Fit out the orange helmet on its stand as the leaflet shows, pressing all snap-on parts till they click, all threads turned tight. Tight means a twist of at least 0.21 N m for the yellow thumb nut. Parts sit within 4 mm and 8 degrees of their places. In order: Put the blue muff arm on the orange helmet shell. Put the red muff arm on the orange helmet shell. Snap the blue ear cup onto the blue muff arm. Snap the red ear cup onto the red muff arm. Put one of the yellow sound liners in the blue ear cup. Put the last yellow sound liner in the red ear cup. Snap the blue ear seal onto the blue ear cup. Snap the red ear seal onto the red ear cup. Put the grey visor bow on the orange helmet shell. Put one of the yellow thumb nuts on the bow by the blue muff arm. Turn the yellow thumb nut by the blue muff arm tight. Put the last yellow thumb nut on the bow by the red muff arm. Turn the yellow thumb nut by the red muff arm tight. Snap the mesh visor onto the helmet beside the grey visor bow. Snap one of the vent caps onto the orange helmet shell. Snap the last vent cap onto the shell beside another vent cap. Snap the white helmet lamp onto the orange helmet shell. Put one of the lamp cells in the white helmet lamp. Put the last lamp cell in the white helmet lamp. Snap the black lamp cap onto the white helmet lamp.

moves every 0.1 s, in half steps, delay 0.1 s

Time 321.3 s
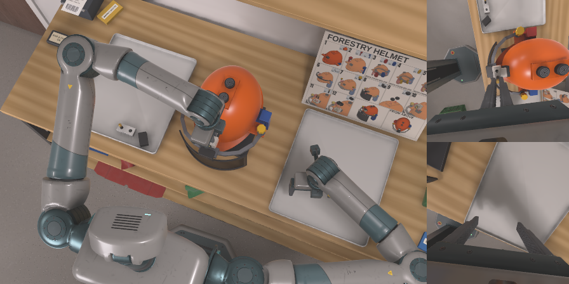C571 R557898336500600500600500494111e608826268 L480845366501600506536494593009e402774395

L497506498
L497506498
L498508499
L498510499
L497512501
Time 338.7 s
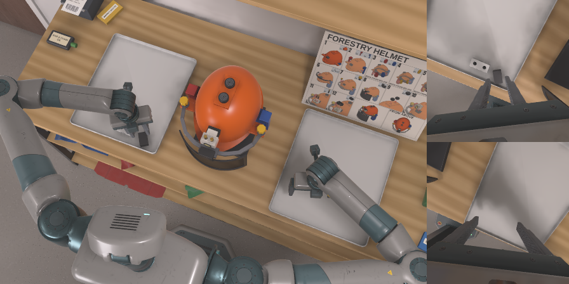C571 R557898336500600500600500494111e608826268 L415905390500600500598500519042e332821389

L501582494
L499558497
L499534497
hold
hold
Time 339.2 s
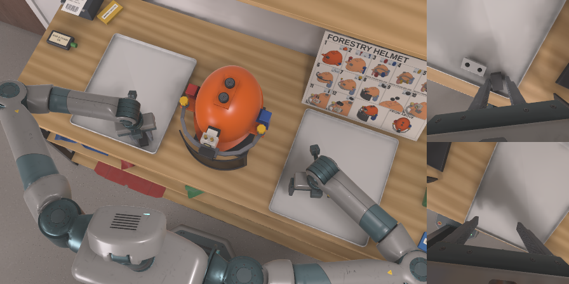C571 R557898336500600500600500494111e608826268 L415917389500600500598500519042e333827389

hold
L498500499500500500483
hold
hold
hold
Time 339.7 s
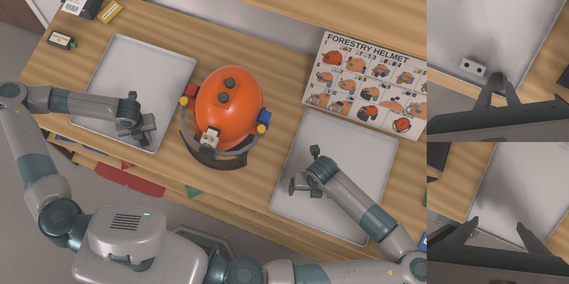C571 R557898336500600500600500494111e608826268 L415917389500600500598500519029e333827389

hold
L498498499500500500494
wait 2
L498476499
L501452498e498470503
L511426493501496498500e505456507
L524406486499490497500
L542386478498480496500
L557368472495472497500
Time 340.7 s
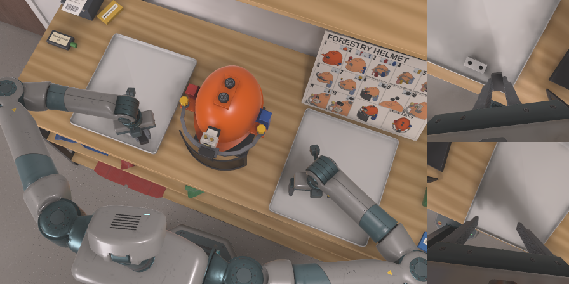C571 R557898336500600500600500494111e608826268 L417906388501600500597499522029e334820390

L569358468495466497500
L575354464495462497500
L579354462496460495500e574418528
L583356459496458495500e580410525
L585358459496456495500e588404520
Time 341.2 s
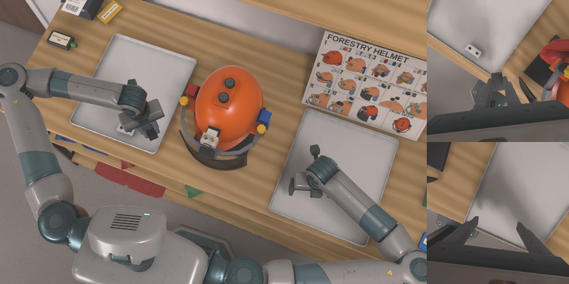C571 R557898336500600500600500494111e608826268 L431879383504600499589497545029e346805396

L589360456495454497500e592402515
L596364456497450498500e602400511
L602372454498448499500e613396504
L612384453502444501500
L620400451503442502500
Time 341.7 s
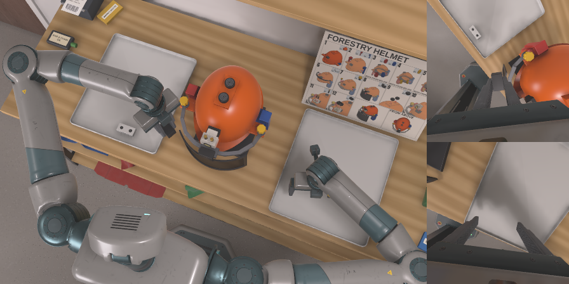C571 R557898336500600500600500494111e608826268 L450853375506600498570497571029e367785398

L625428454506442501500
L623460461508444502500
L605500472508458502500
L582528482508470502500e605486488
L550532489
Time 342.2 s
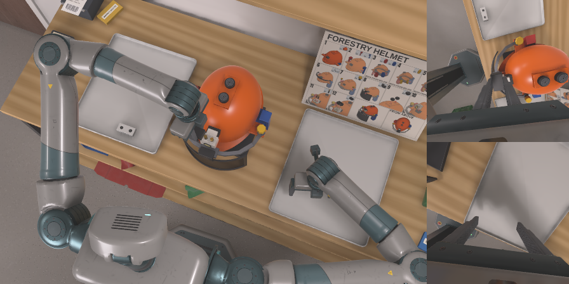C571 R557898336500600500600500494111e608826268 L473843368502600504541495591029e394773396

hold
hold
hold
hold
hold
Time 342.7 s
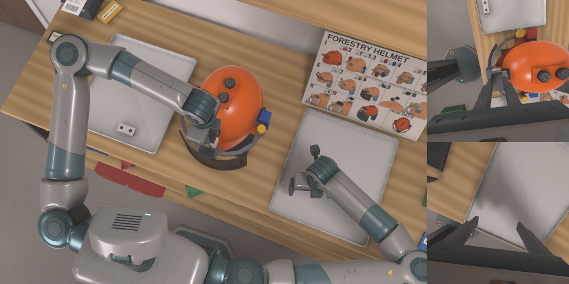C571 R557898336500600500600500494111e608826268 L478846367502600506537494593029e398773395

L499500497500500500490
L498502499
L498506499500498500500
L498510499
L497512498
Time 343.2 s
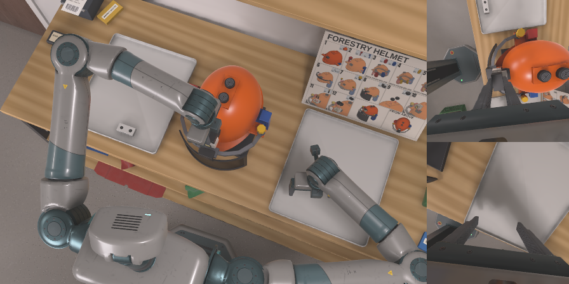C571 R557898336500600500600500494111e608826268 L478847367502600506536494593029e398773395

L497514498
L497514498
L497514501
L497514501
L497514501
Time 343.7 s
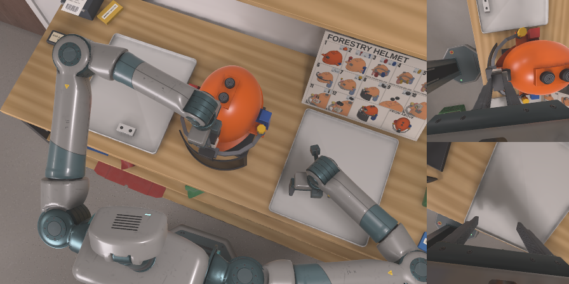C571 R557898336500600500600500494111e608826268 L478850368502600506536494593029e399775396

L498514499
L498514499
L497516498
L498516499
L497518501
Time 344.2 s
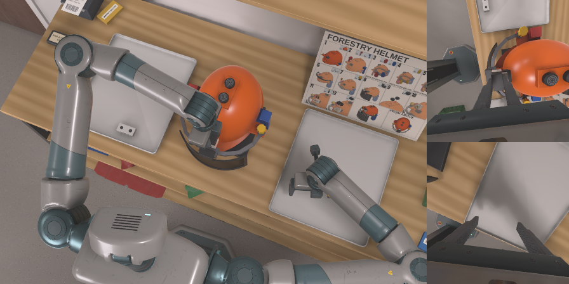C571 R557898336500600500600500494111e608826268 L478853368502600506536494593029e399777397

L499518502
L499522502
L499524502
hold
hold
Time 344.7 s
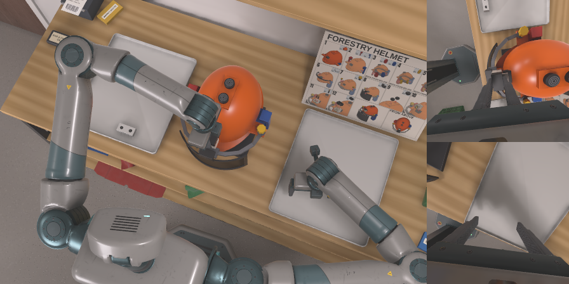C571 R557898335500600500600500494111e608826268 L478853367502600507536493593029e400777397

hold
L499510502
L499498502
L501490507492498502500
L501484510487498502500
L501484510487498502500
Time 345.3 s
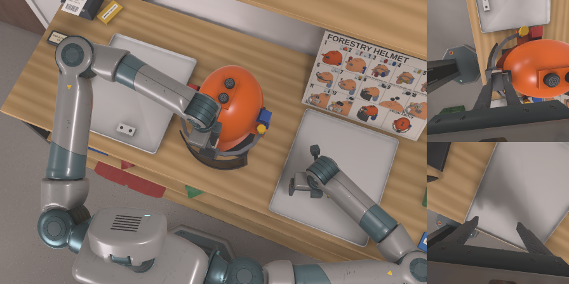C571 R557898336500600500600500494111e608826268 L478853368501600504536496593029e399778397

L499490506493500501512
L498494503
hold
L498496499500500500500
hold
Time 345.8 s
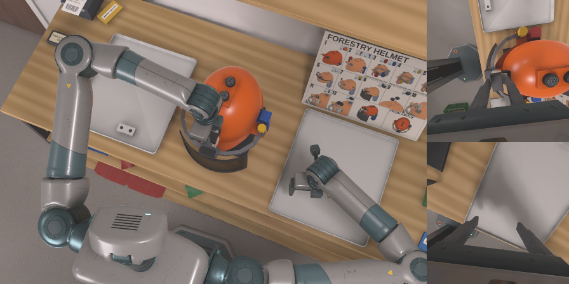C571 R557898336500600500600500494111e608826268 L479851369500600500536500593041e398778397

hold
hold
hold
L497500498
L495500497
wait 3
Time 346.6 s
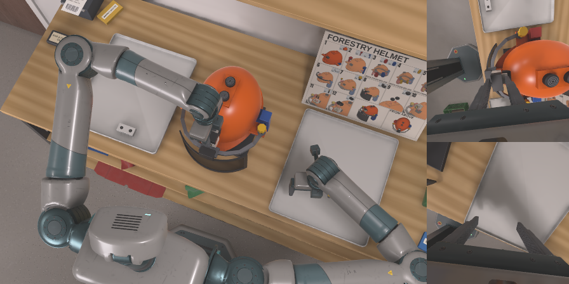C571 R557898336500600500600500494111e608826268 L478851369500600500536500593041e398778397

L497476498e498484495
L494452494e494470490
L489428475500500496500e487454483
L479420447501500494539
L465426416500500496500
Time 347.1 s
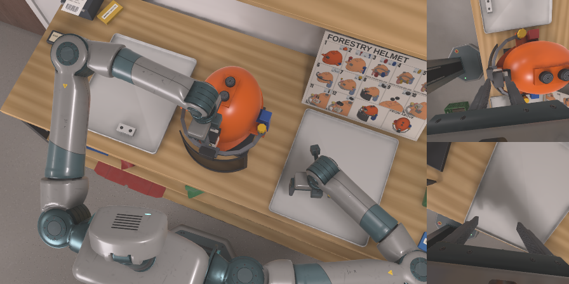C571 R557898336500600500600500494111e608826268 L477843366501600500536499593043e396772395

L453438393500500500500
L450456389498500503500
L455472401e509456475
L468484431498500503500
hold
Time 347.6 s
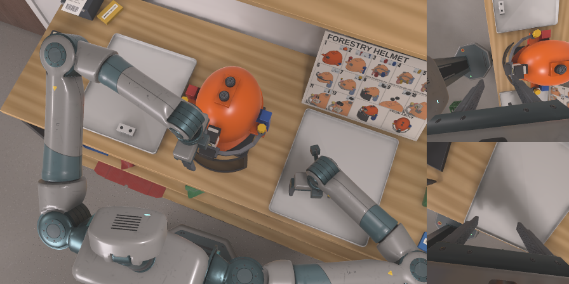C571 R557898336500600500600500494111e608826268 L470834348501600501535499593080e396762390

hold
L494498494499500502500
hold
hold
hold
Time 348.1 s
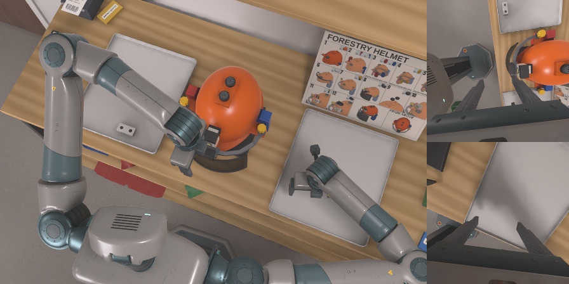C571 R557898336500600500600500494111e608826268 L469834346500600500535500594080e397761390

hold
hold
hold
hold
hold
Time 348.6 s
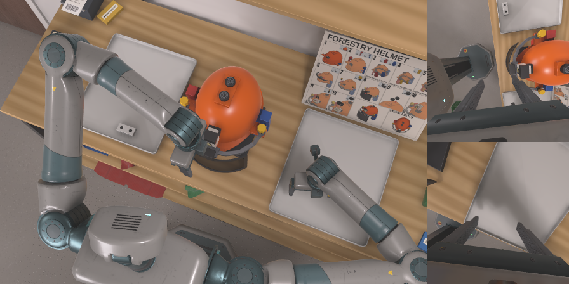C571 R557898336500600500600500494111e608826268 L469834346500600500535500593080e397761390

hold
hold
hold
hold
hold
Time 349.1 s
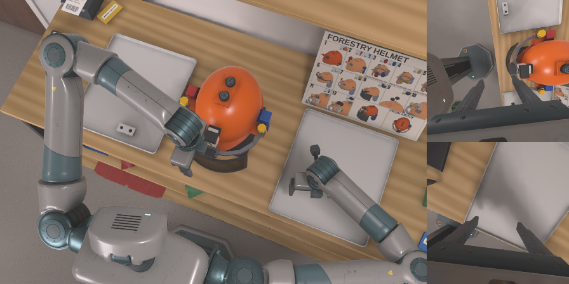C571 R557898336500600500600500494111e608826268 L469834346500600500535500593080e397761390

done
